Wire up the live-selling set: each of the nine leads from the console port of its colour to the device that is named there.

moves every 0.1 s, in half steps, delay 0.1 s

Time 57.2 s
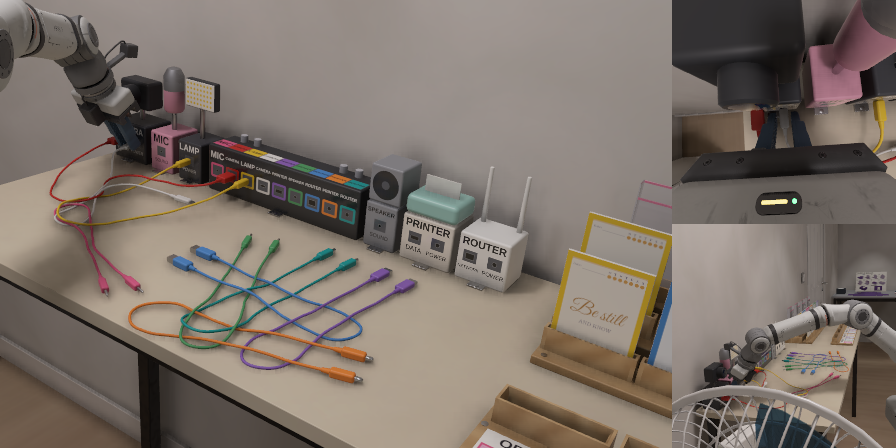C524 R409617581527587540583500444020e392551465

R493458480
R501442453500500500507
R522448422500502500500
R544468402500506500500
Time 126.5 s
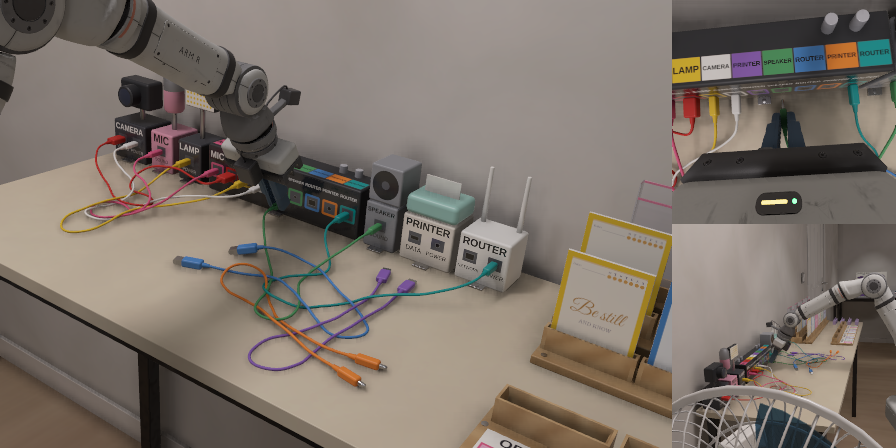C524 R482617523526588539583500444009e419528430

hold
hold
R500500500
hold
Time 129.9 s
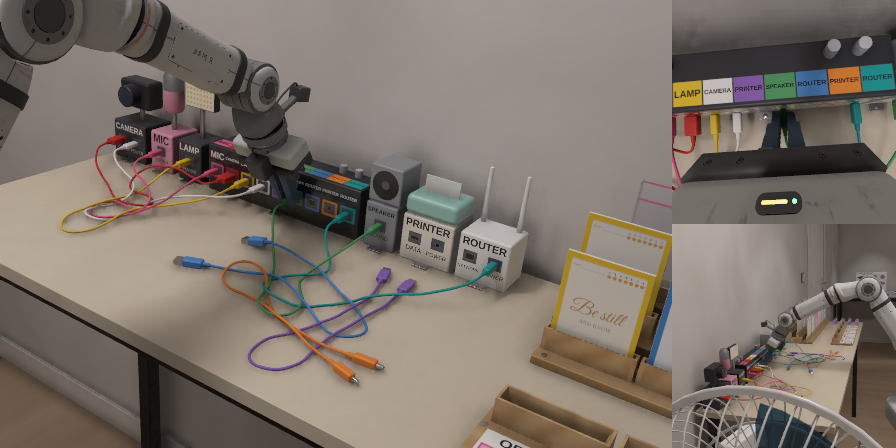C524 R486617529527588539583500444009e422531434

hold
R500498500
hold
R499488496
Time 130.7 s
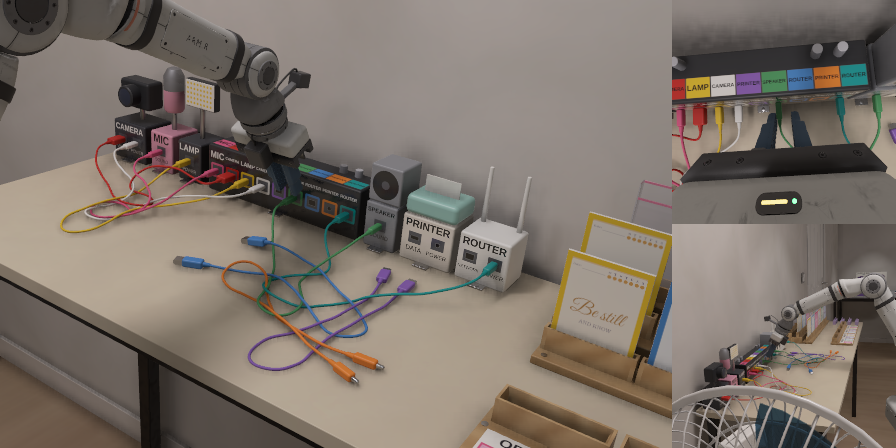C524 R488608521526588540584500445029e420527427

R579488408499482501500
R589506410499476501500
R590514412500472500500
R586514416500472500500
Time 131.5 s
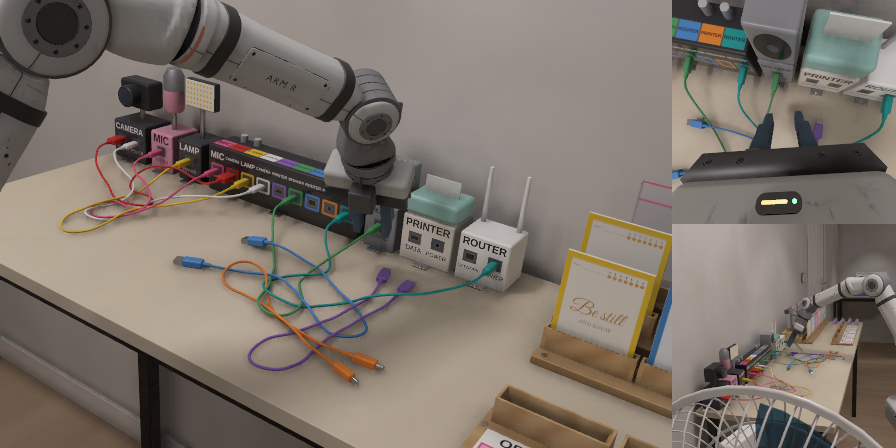C524 R520611488513588545596500472030e437530416

R519512483500498500500
hold
hold
hold
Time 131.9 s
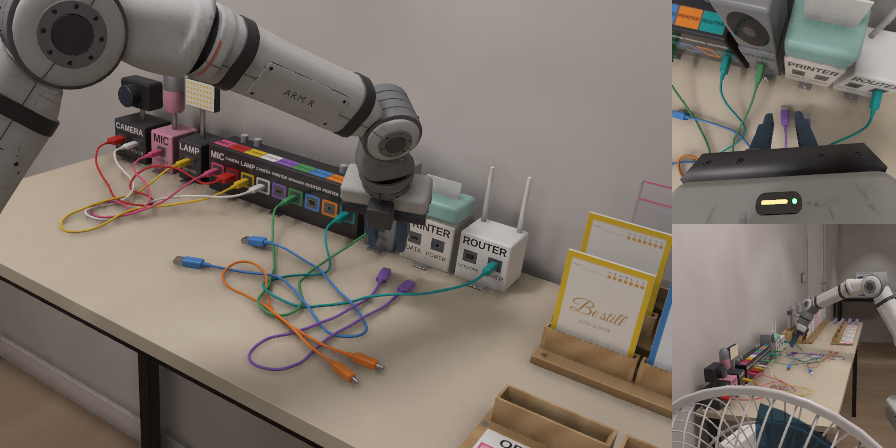C524 R522613486513588545596500473030e439531415

hold
R500520500500502500496
R500542500497504500500
R501552501497504500500
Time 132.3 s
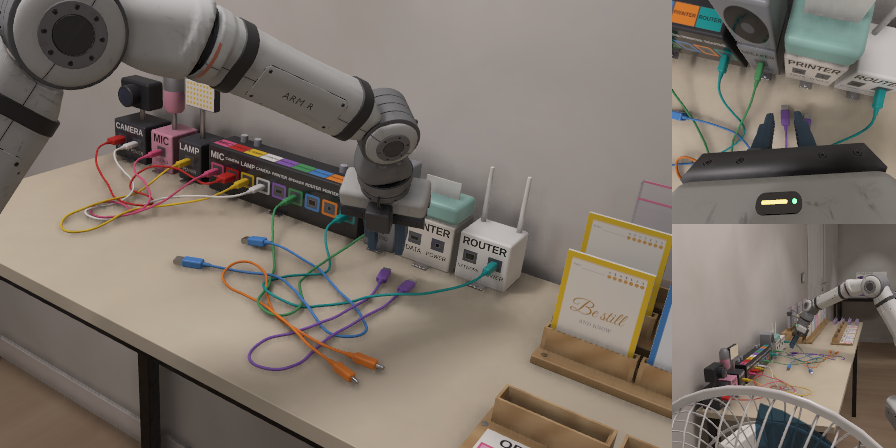C524 R522617486513589544596500472026e440532416

R501546501499504501500
R500536500
R500526500
R499514499
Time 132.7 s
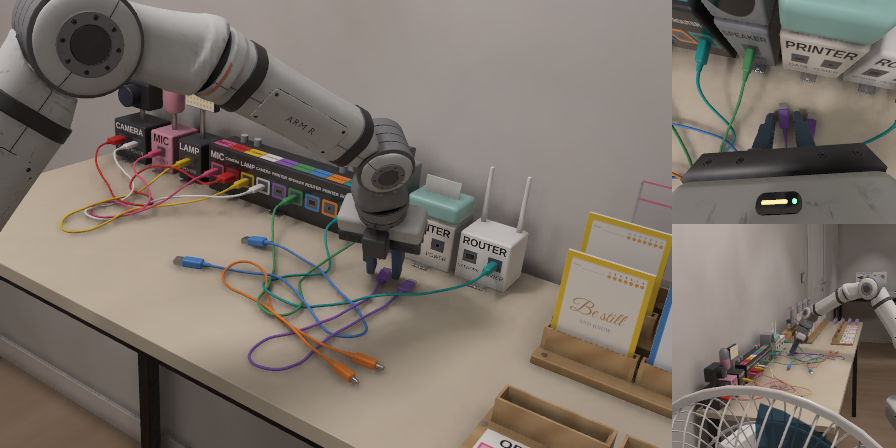C524 R522625486514589544595500470026e442534418

hold
hold
R500502500499500499474
hold
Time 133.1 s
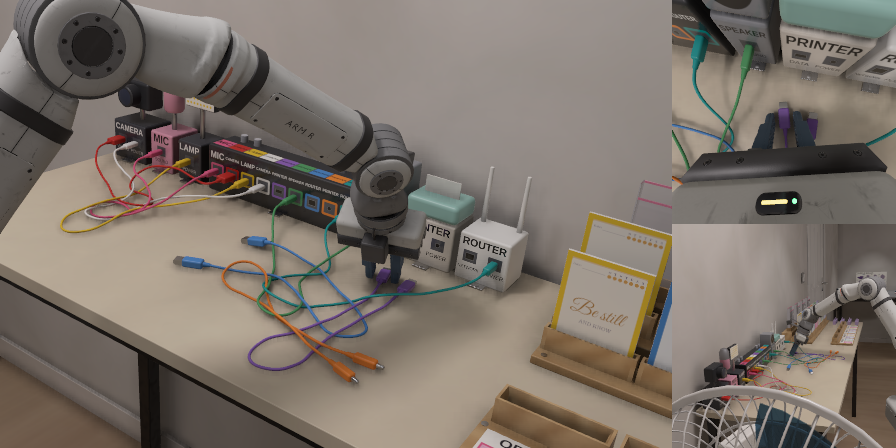C524 R522626486514589544595500470026e442534418

hold
hold
hold
hold
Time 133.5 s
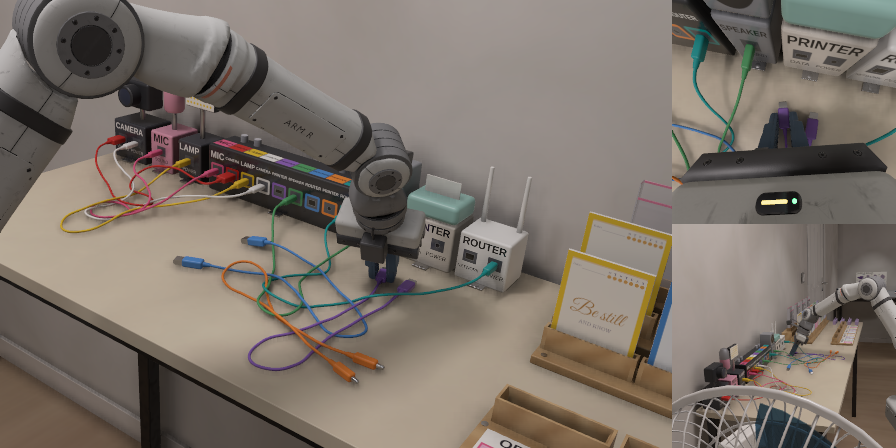C524 R522626486514589543595500470015e442534418

R503500500
R503490500
R501476499
R499454499
R500444500
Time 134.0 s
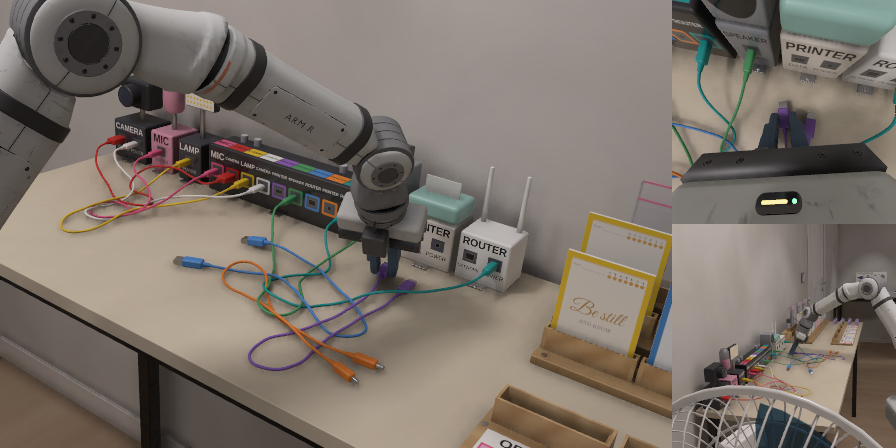C524 R523621486514589543595500470015e440532417

R500460500
hold
hold
R485466510500504500500
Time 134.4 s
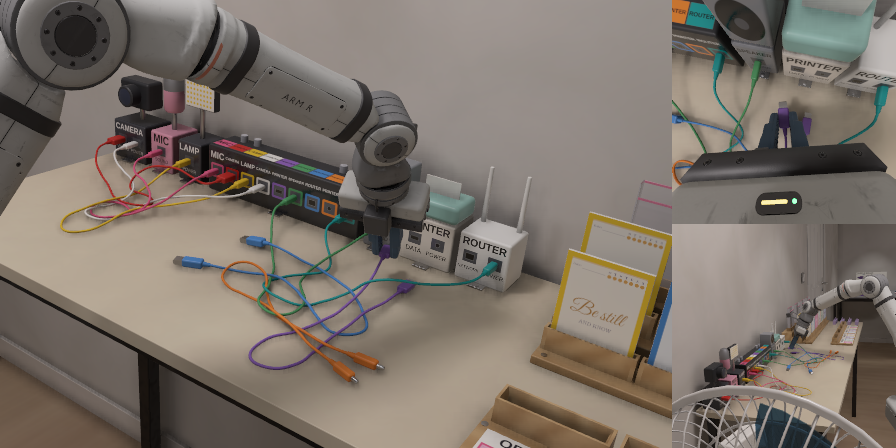C524 R523616486514589543595500470015e439531416

R468430521500506500500
R447408531500508500500
R435412539501512501500
R421426549501514501500
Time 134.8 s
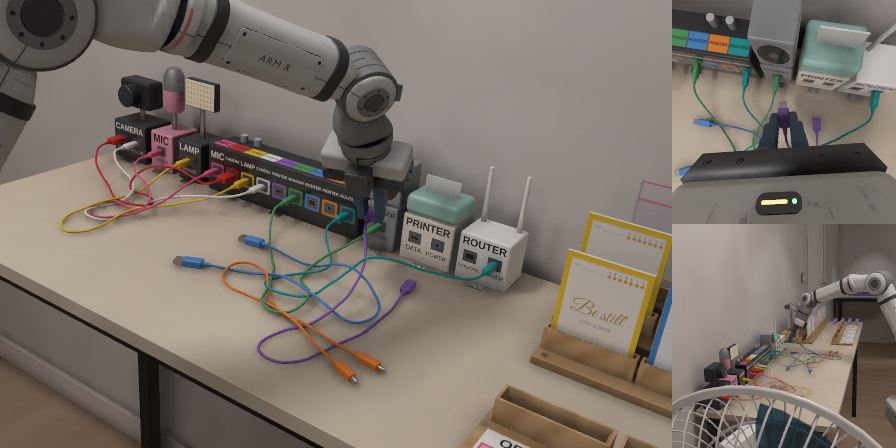C524 R513600492517589542593500464015e429526415

R409446557500514500500
R400472562500516500500
R397488565503516500500
R396498566503514500500
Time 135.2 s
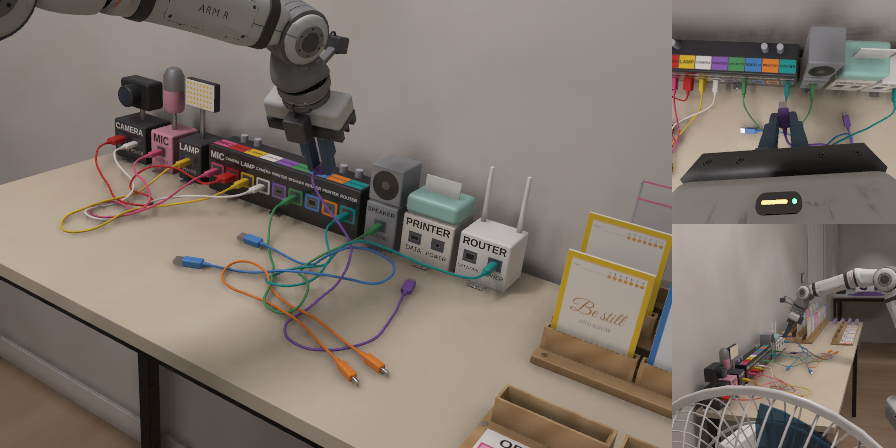C524 R492592504522589541588500453015e417522415

R398506566501514501500
R408528565501512501500
R425550564501510501500
R459574553501506501500
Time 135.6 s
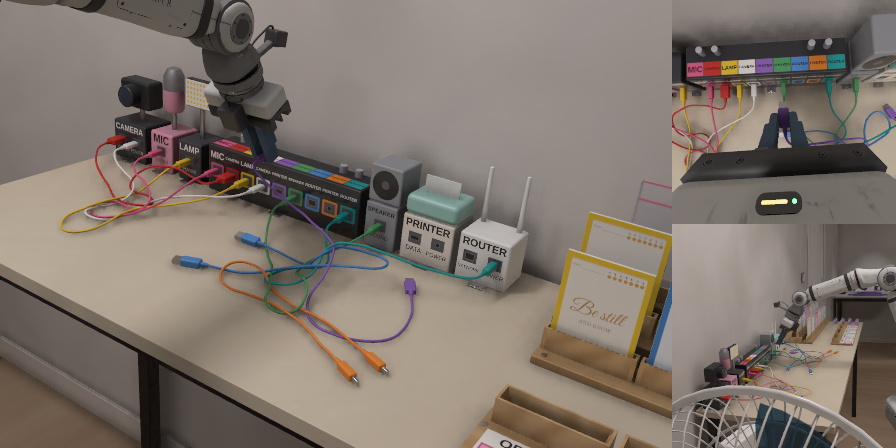C524 R475596516525588539584500446015e411521417

R492586539500504500500
R514580531
R517564528
R518542527
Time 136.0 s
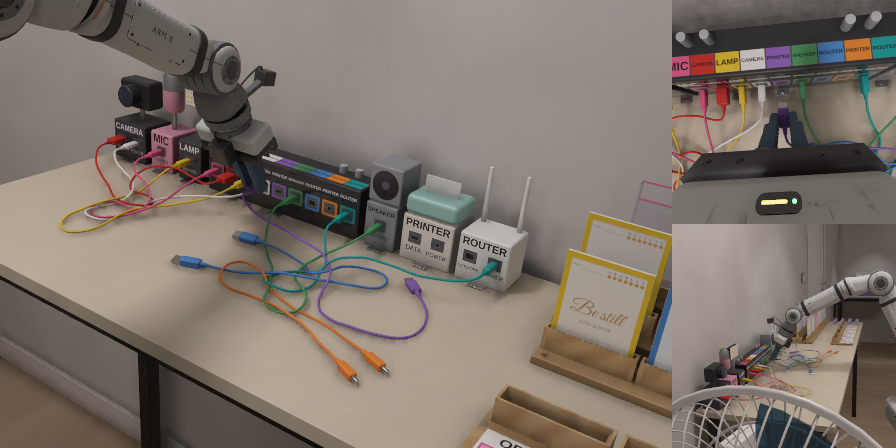C524 R474614526526589538583500444015e415527429

R518522527
R512508516
hold
hold
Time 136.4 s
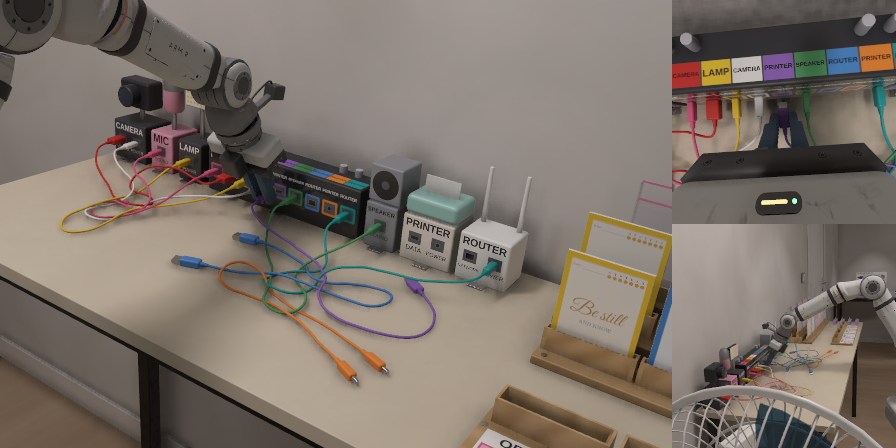C524 R476617529526588539583500444015e417529433

hold
R501500501
R501500504
R504500507
R506500510
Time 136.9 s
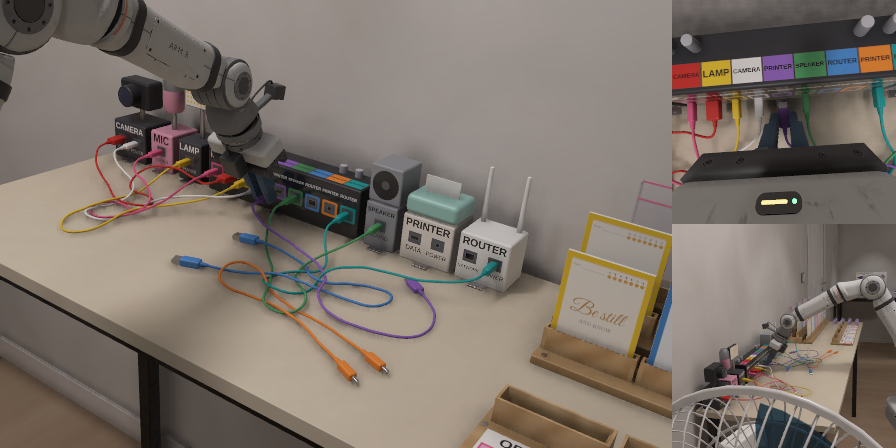C524 R476617530526588539583500444015e418529433

R506500510
R506500510
R506498510
R508498509
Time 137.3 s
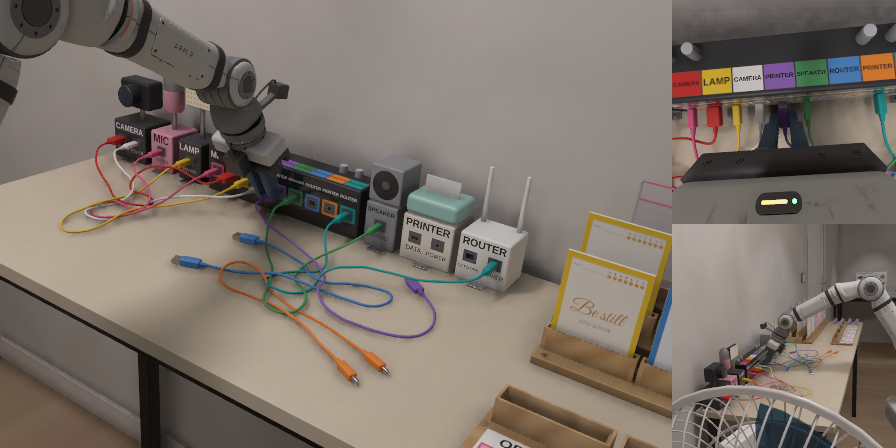C524 R478617532526588539583500444015e419531435

R508500512
R509500513
R510500515
R512500516
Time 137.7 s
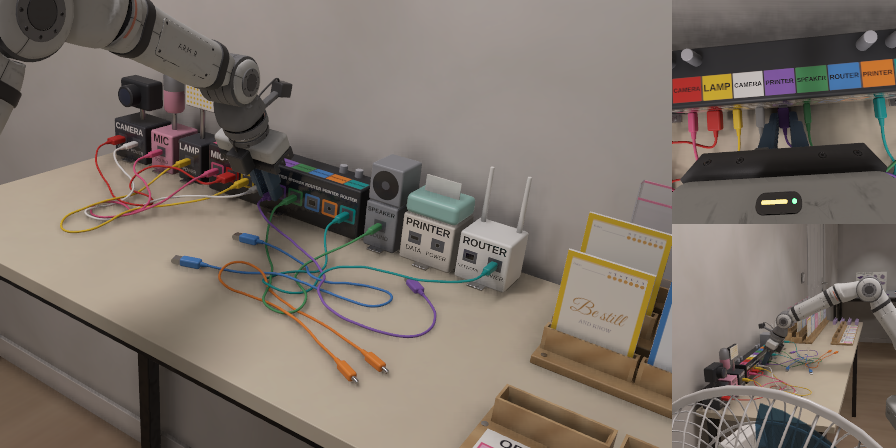C524 R478617533526589538583500444015e420532436

R512500516
R514500519
hold
R514502519
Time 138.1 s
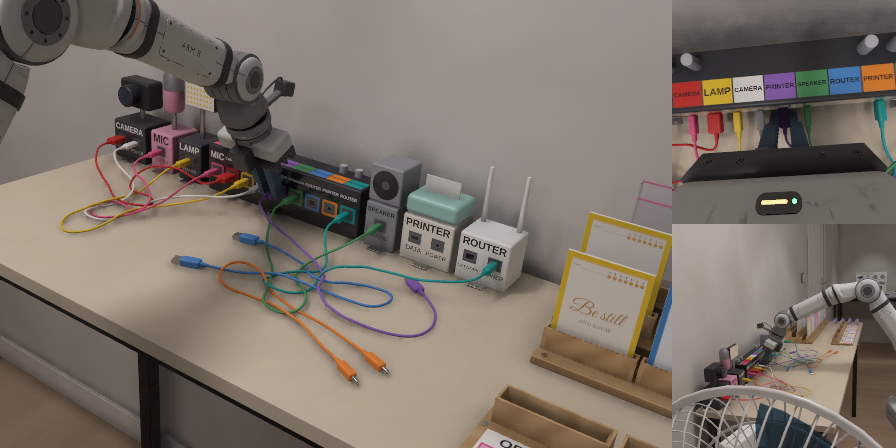C524 R479617533524590536583500444015e421533438

R512502516
R509502513
R507502507
R504502504
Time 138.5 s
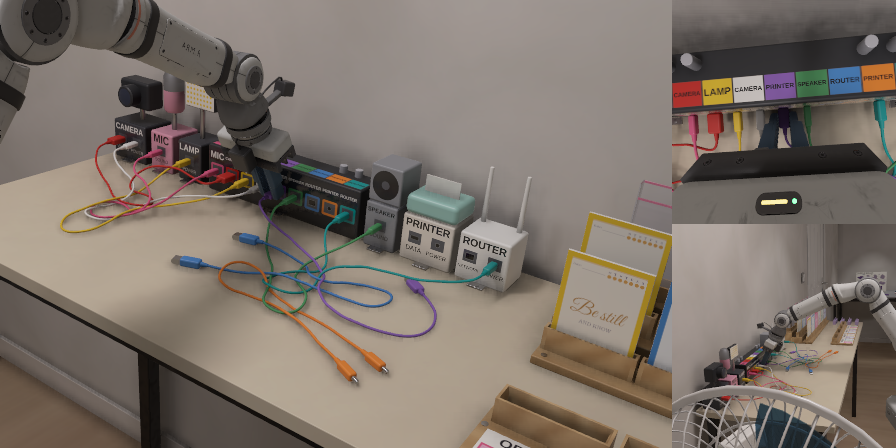C524 R479617533525590537583500444015e420532437

R501502501
R500500500
hold
hold
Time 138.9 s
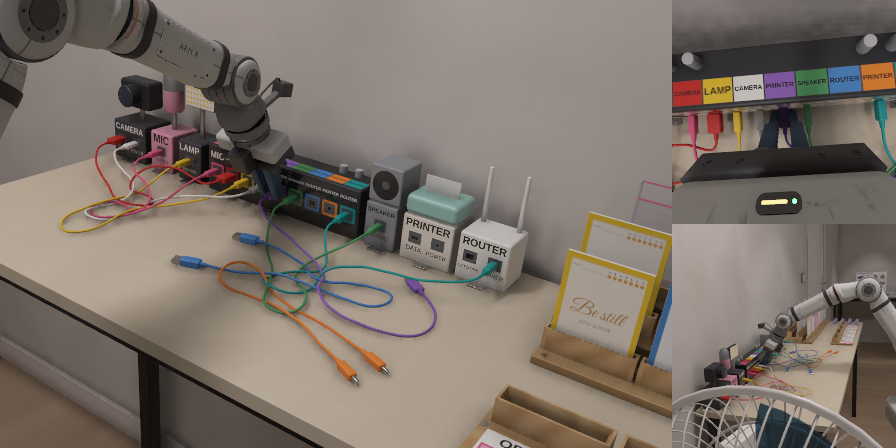C524 R479617533526589538583500444015e420532436

R500500500501500499510
R500500500501500499508
hold
hold
R498488494
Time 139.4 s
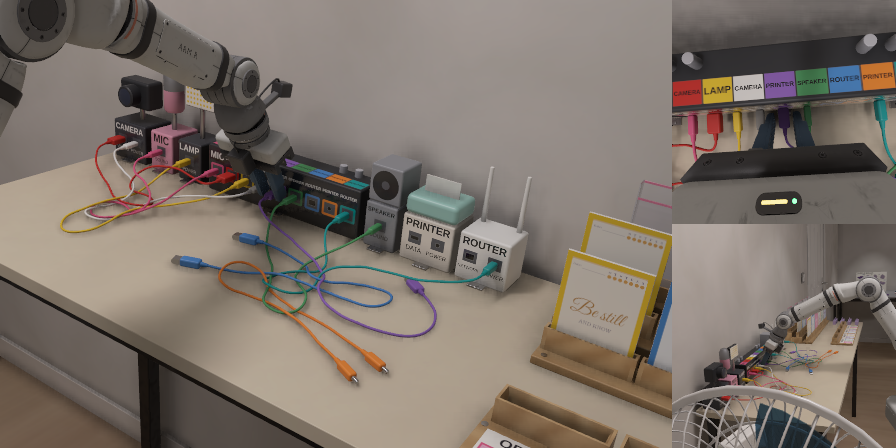C524 R479617533527588539583500444023e419531436

R495464483
R505446463500498500507
R530444441500494500500
R557460425499484501500
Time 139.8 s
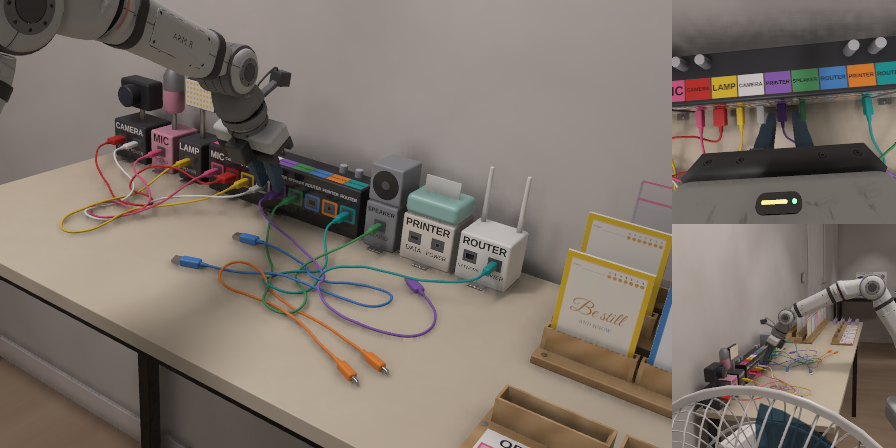C524 R479609528526588539583500445027e418527429

R577484421499470501500
R588504422500458500500
R594510422500450500500
R593508420500444500500
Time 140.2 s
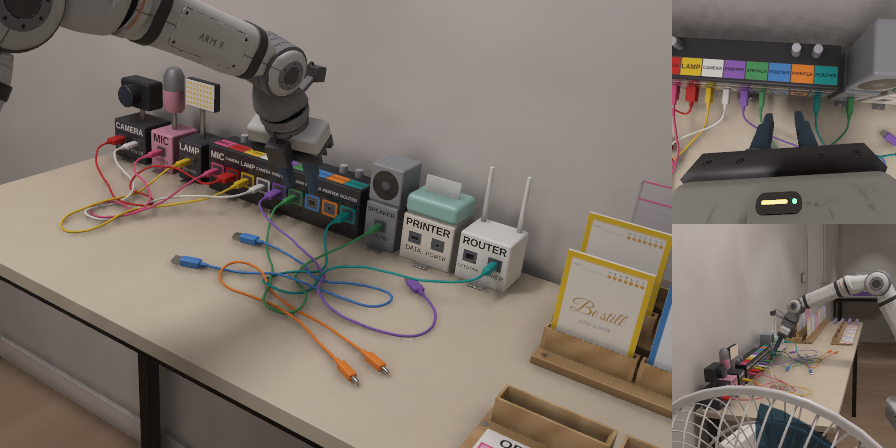C524 R494606514518588543592500462030e423527423

R591508422499440499500
R590510423500440497500
R588510424500444497500
R584512428500452500500
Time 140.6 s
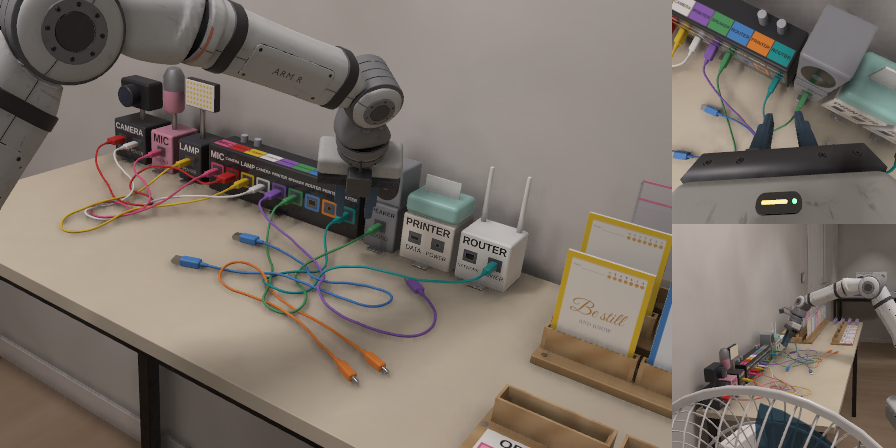C524 R515608495496588547600500508030e443535419

R573512435500464500500
R561516446499474499500
R548518457499484499500
R534518472500492500500
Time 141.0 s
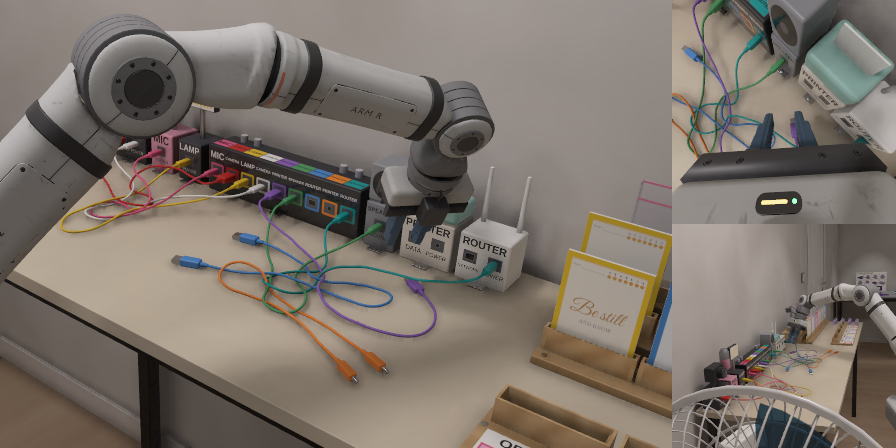C524 R529610483485588545595500531030e455543418

R518510487
hold
hold
hold
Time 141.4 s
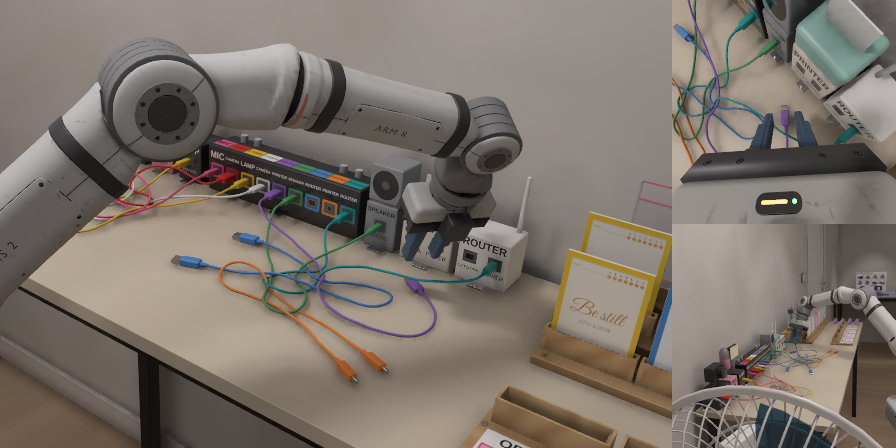C524 R534613480484588545594500534030e459547417

R495510512499498499494
R490522525
R488530532497498500500
R490530528497498500500
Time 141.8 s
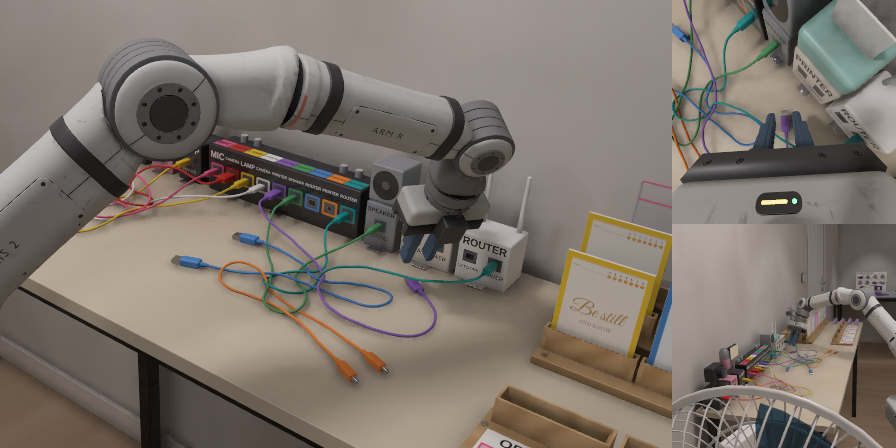C524 R532617484484589543594500535024e459548420

R495534515
R499540501
R505532485
R510522475
